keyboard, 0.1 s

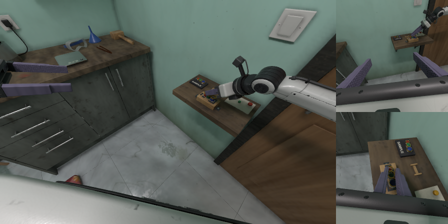R 215 368 447, -27 70 66, 92 0 39, 21. L -335 203 321, 76 36 54, 59 -4 -81, 128. Camera 437, 0 76 65, 100 0 0

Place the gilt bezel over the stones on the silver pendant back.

R> f2 x10
